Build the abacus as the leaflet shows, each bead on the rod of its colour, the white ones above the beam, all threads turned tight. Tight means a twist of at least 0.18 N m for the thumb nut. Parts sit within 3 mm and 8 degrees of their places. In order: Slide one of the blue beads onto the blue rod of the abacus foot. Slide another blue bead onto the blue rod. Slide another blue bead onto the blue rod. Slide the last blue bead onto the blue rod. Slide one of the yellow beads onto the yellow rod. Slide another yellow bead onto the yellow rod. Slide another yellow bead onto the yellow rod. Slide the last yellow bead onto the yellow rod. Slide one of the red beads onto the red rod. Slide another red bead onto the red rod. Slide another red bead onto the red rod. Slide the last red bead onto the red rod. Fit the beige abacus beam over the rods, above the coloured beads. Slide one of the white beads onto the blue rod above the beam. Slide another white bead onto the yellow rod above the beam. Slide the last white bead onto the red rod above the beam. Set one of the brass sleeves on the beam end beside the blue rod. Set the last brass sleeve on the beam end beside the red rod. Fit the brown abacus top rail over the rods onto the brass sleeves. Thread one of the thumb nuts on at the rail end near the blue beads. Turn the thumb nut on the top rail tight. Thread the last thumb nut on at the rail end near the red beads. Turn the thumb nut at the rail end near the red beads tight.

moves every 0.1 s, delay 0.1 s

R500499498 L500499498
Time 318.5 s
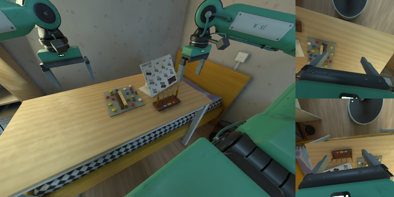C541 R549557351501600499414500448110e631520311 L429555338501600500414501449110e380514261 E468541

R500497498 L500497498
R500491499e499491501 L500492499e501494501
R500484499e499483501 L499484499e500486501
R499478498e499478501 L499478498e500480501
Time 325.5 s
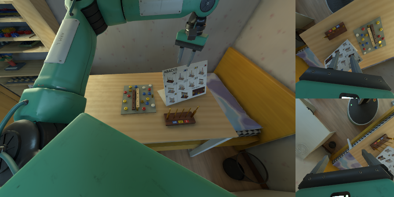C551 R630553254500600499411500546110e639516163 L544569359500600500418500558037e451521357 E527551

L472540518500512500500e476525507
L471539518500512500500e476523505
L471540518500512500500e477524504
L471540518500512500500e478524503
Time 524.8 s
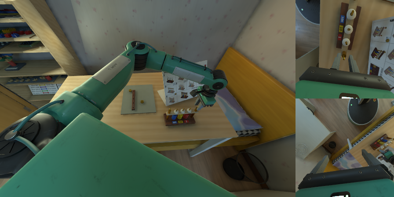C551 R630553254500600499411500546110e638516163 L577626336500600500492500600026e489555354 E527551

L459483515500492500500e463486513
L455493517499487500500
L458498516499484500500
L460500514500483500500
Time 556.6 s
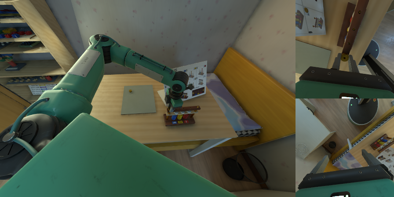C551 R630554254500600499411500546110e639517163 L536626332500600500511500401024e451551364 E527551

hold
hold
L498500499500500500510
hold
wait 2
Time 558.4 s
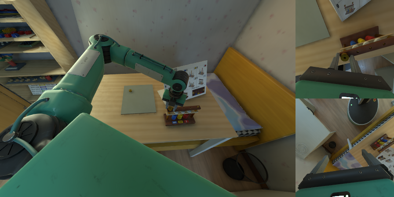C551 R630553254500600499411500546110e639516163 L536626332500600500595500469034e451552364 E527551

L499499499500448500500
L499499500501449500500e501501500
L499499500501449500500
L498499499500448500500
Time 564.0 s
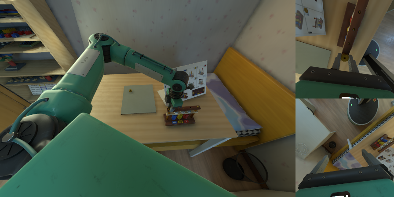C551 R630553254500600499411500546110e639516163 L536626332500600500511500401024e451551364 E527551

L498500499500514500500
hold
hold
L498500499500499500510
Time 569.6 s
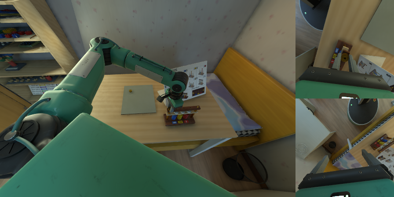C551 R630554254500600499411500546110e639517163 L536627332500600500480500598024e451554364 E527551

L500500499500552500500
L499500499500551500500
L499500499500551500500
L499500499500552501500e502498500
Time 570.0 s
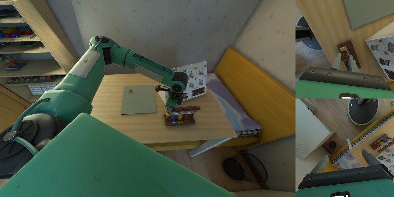C551 R630554254500600499411500546110e639517163 L536627332500600500555500584024e451553364 E527551

L499500499500552501500
L499500499499552501500
L499500499499552500500e501497500
L499500499499551500500
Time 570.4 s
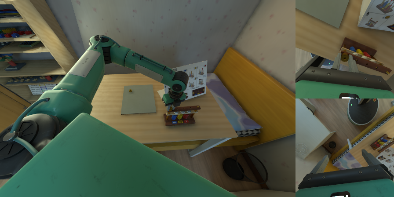C551 R630553254500600499411500546110e639517163 L536627332500600500598500520024e451553364 E527551

L499500499500551500500
L499500499500552500500
L499500499500552501500
L499500499500552501500e502498500
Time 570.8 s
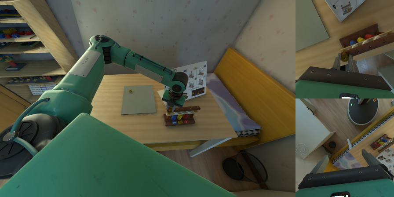C551 R630554254500600499411500546110e639517163 L536628332500600500584500445024e451553364 E527551

L499500499500552501500
L499500499500552501500
L498500499500552500500e503498499
L498500499500543500500
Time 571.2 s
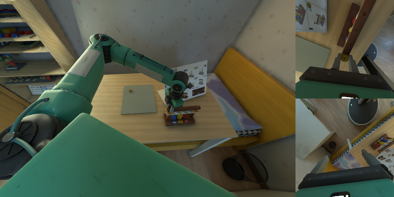C551 R630553254500600499411500546110e639516163 L536627332500600500520500402024e451551364 E527551

L498500499500523500500
hold
hold
L498500499500500500510
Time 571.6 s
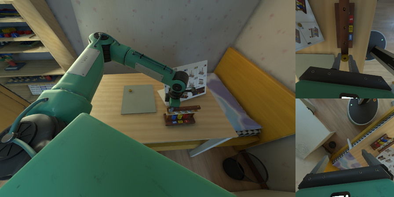C551 R630553254500600499411500546110e639516163 L536626332500600500490500401024e451550363 E527551

hold
hold
L499499500500500500500
L499499500500499500500
L499499500500482500500
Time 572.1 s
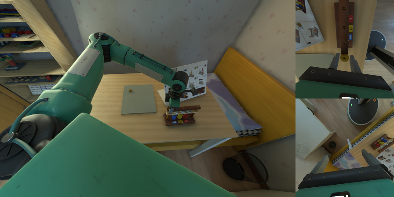C551 R630553254500600499411500546110e639516163 L536627332500600500490500401034e451550364 E527551

L499499500500462500500
L499499500500451500500e501500500
L499499499500448500500
L499499499500448500500
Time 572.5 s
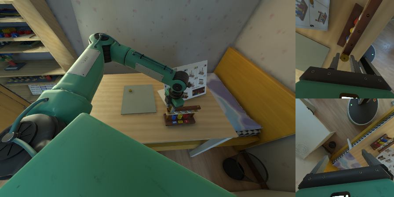C551 R630553254500600499411500546110e639516163 L536627332500600500546500411034e451551364 E527551

L499500499501449500500e499501501
L498500500501449500500
L499500500500448500500
L499500500500448499500e499501500
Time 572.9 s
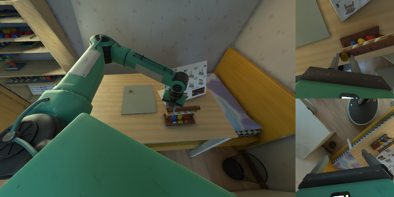C551 R630554254500600499411500546110e639517163 L536628332499600500595500469034e451552364 E527551

L499499500501449500500
L499498499501449500500
L499499499500448500500e501501500
L498499500500448500500
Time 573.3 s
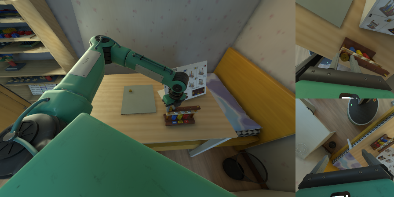C551 R630554254500600499411500546110e639517163 L536627332500600500589500545034e451553364 E527551

L498499500500448500500
L499500499500449500500
L499499499501449500500e502501500
L499499499501448500500
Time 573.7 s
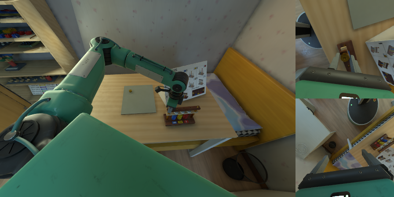C551 R630554254500600499411500546110e639517163 L536628332500600500531500595034e451554364 E527551

L499499499500448500500e500502500
L498500500500448499500
L498499500500449499500e498500500
L498499500500449500500
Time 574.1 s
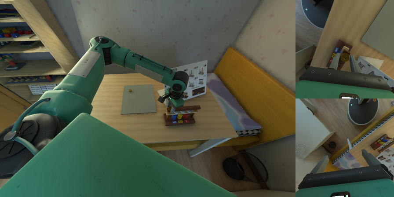C551 R630553254500600499411500546110e639516163 L536627332500600500454500589034e451554364 E527551

L499500499500448500500
L499500499500448500500
L499499500500449500500e500502500
L499499500501449500500
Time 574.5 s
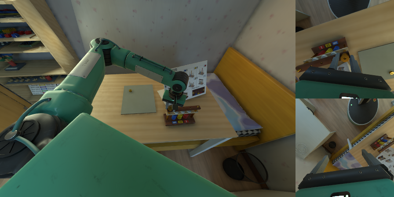C551 R630553254500600499411500546110e639516163 L536627332500600500405500531034e450555364 E527551

L499499499501448500500
L499499499500448499500e499503500
L498499500500450499500
L498500500500466500500
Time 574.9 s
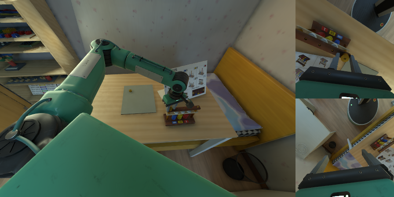C551 R630554254500600499411500546110e639517163 L536627332500600500411500455034e450556364 E527551

L499500499500487500500
hold
L499499499500500500466
hold
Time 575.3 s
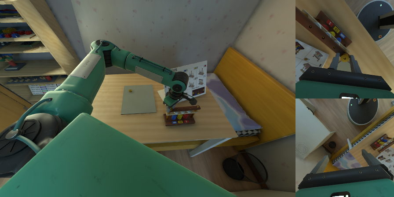C551 R630554254500600499411500546110e639517163 L536627332500600500422500437034e450557364 E527551

hold
hold
L498499500500502500500
L498499500500518500500e501497501
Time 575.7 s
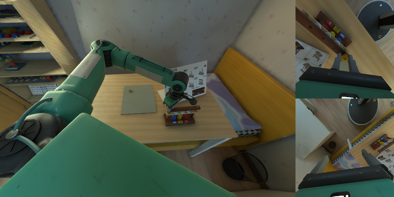C551 R630554254500600499411500546110e639517163 L536627332500600500422500437024e450557364 E527551

L498499500500538500500
L499499500500548500500
L499499500500550500500e501497500
L499499500500551500500
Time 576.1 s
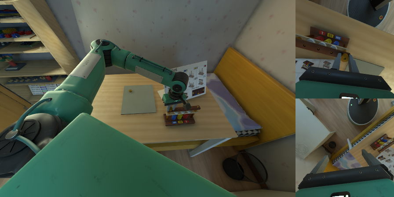C551 R630554254500600499411500546110e639517163 L536628332500600500401500489024e451557364 E527551

L499499500500551500500
L499499500500551500500e501497500
L499499500499552500500
L500499500499552500500
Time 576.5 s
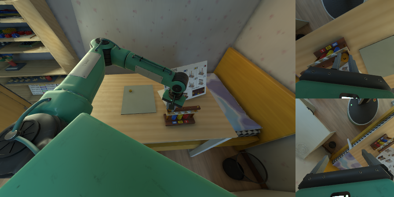C551 R630554254500600499411500546110e639517163 L536628332500600500421500562024e451556364 E527551

L500499500500551500500e501498500
L500499500500551500500
L500499500500551500500e501497500
L500499499500551500500
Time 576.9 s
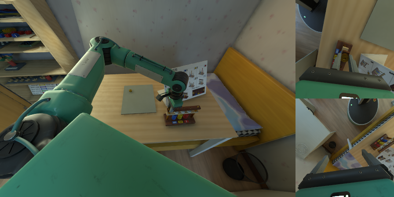C551 R630553254500600499411500546110e639516163 L536627332500600500488500599024e451554364 E527551

L500499499500551500500
L500500499499551500500e501498500
L500500499499551500500
L500500499500552500500
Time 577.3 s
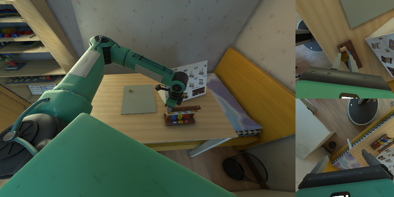C551 R630553254500600499411500546110e639516163 L536627332500600500560500580024e451553364 E527551

L500500499500552501500e503499500
L500500499500551501500
L499500499500550500500e501497500
L499500498499542500500
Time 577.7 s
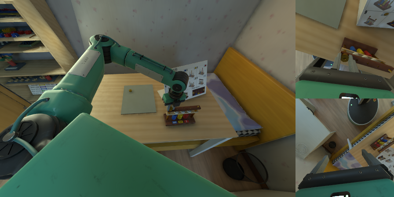C551 R630553254500600499411500546110e639516163 L536627332500600500599500514024e451552364 E527551

L499500498499530500500
L499499498499524500500
L499499498500523501500
L499499498500523501500
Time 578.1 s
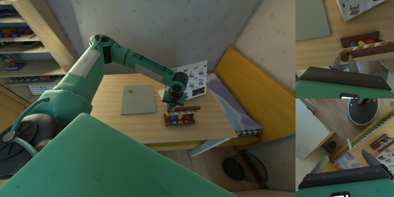C551 R630554254500600499411500546110e639517163 L536628332500600500595500468024e451552363 E527551

L499500499499523500500
L498500499499523500500e500498500
L498499499500522501500
L498499499500515501500
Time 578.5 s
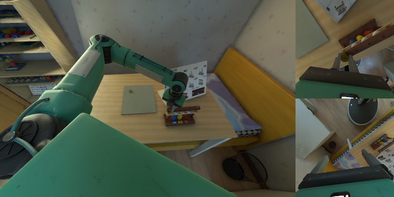C551 R630554254500600499411500546110e639517163 L536628332500600500578500438024e451552364 E527551

hold
L498499499500502500500
hold
L498499499500501500512
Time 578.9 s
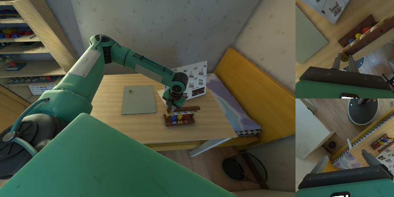C551 R630554254500600499411500546110e639517163 L536628332500600500573500431024e451552364 E527551

hold
hold
hold
hold
L499493500
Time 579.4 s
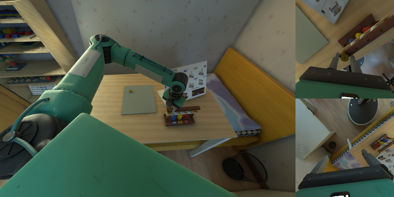C551 R630554254500600499411500546110e639517163 L536628332500600500572500431036e451552364 E527551

L497485501
L489482508500497500500
L481484516500493500500
L479490519500488500500
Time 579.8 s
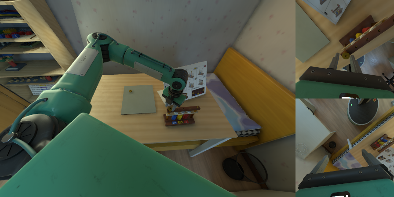C551 R630554254500600499411500546110e639517163 L534623334500600500573500432036e448550364 E527551

L480498517500484500500
L484501514500482500500
L487502512500481500500e487498498
L487502511500481500500
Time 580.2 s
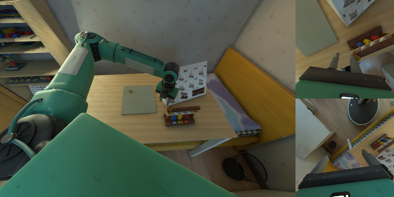C551 R630554254500600499411500546110e639517163 L526621341500600500587500450036e438549363 E527551

L487501510500482500500
L487502511500482500500
L487503511500482500500
L487503510501482500500
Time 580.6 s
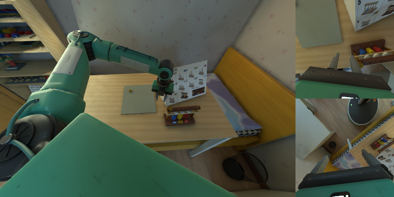C551 R630553254500600499411500546110e639516163 L521622346500600500597500476036e432548362 E527551

L488503510501482500500
L488503510500481500500
L488503510500481500500
L488503510500482500500e490500498
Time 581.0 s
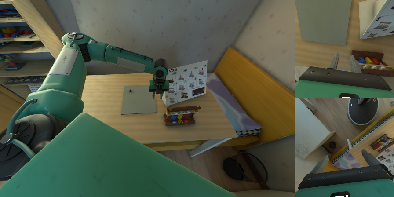C551 R630553254500600499411500546110e639516163 L516623351500600500600500505036e426550361 E527551

L488504511500482500500e491499497
L488504511500482500500
L487504510500482500500
L488502510501482500500
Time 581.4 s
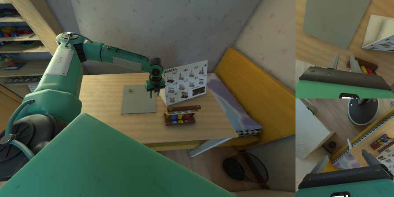C551 R630552254500600499411500546110e639516163 L511624356500600500595500532036e421549360 E527551

L488504510500482500500
L488504510500482500500
L488504510500482500500
L488504510500482500500
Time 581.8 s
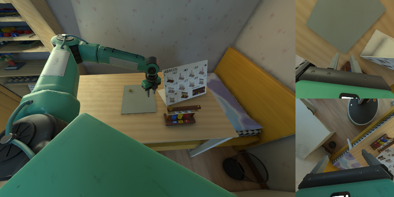C551 R630552254500600499411500546110e639516163 L506626361500600500582500557036e416550359 E527551

L488504510500481500500e493500498
L488505510501481500500
L489505510501482500500
L488506509500482500500
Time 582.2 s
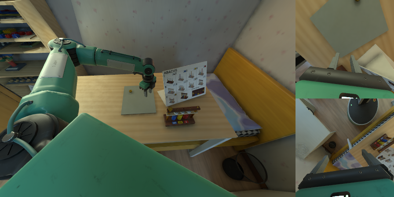C551 R630555254500600499411500546110e639517163 L502631366500600500562500578036e412554357 E527551

L488504510500482500500
L488504510500482500500
L489504510500482500500
L488505510500482500500
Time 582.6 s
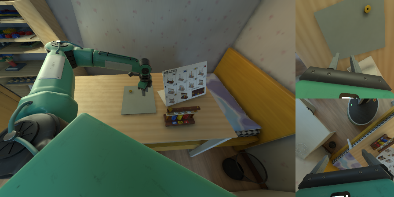C551 R630555254500600499411500546110e639517163 L497633370500600500539500592036e408555356 E527551

L488505510500482500500e495500497
L489505509501482500500
L489504509501481500500
L488504510500481500500
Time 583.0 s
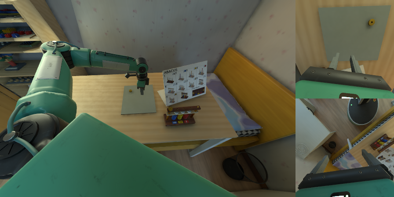C551 R630554254500600499411500546110e639517163 L492634375500600500512500599036e405555354 E527551

L488505510500482500500
L488505510500482500500
L488505510500482500500
L489504510500482500500
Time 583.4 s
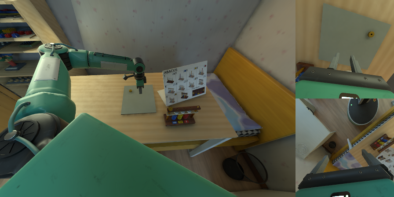C551 R630554254500600499411500546110e639517163 L487637380500600500483500599036e402556353 E527551

L489504509500482500500e497500499
L489505510501482500500e498499499
L489505510501482500500
L488504509500482500500
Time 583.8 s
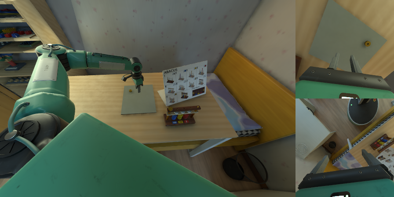C551 R630553254500600499411500546110e639516163 L483639385500600500456500590036e400557352 E527551

L488504510500481500500
L489505510500481500500
L489506509500482500500
L489506509500482500500
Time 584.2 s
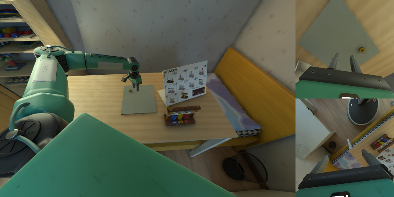C551 R630553254500600499411500546110e639516163 L478641389500600500433500574036e398558351 E527551

L489505510501482500500
L489505510501482500500e500501500
L488507510500482500500
L486509512500482500500
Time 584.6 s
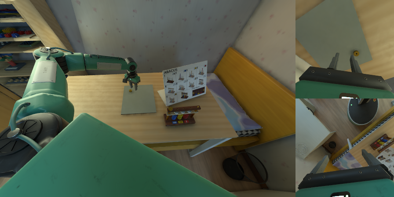C551 R630553254500600499411500546110e639516163 L473644394500600500415500552036e397559350 E527551

L484512514500482500500
L483514515501487500500
L483516514501493500500
L487513511500496500500
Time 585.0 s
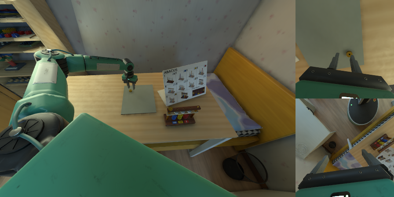C551 R630553254500600499411500546110e639517163 L467650400500600500405500530036e396562350 E527551

L492508507
L496504502e503499502
hold
hold
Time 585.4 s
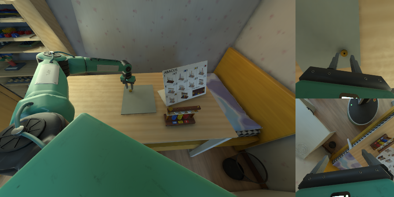C551 R630553254500600499411500546110e639516163 L463654404500600499404500526036e397563350 E527551

L500499499
hold
hold
L500499499
L501499498
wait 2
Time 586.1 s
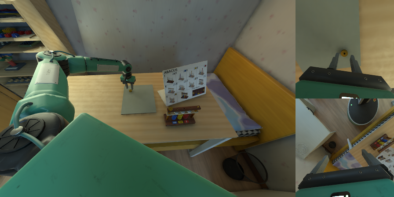C551 R630553254500600499411500546110e639516163 L463654404500600500404500526036e397563350 E527551

hold
L500506499
L501513499
L501515499
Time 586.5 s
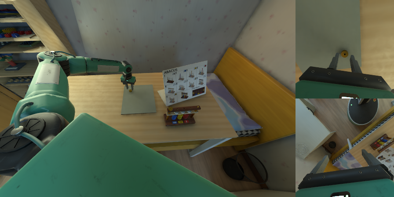C551 R630553254500600499411500546110e639516163 L463656403500600500404500526036e397563350 E527551

L500513500
L499508499
L499504499
hold
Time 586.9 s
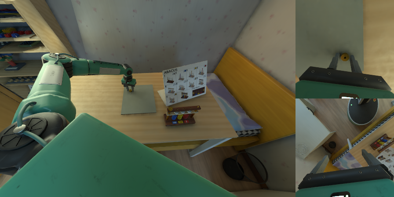C551 R630553254500600499411500546110e639516163 L463662403500600500404500526036e399566351 E527551

hold
L500499499500500500464
hold
hold
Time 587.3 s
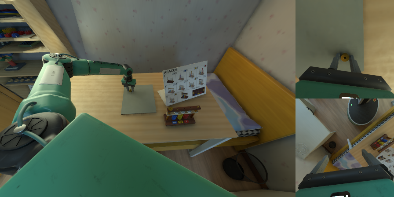C551 R630553254500600499411500546110e639516163 L463662403500600500404500526025e399566351 E527551

hold
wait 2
L499490499
L500480499
L506467497501501500500
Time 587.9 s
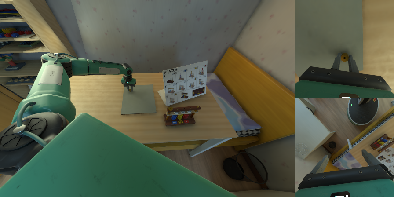C551 R630553254500600499411500546110e639516163 L463659403500600500404500526024e398565350 E527551

L513459492500502500500e498485500
L524461485500505500500e505483504
L535470479500509500500
L542477475500513500500
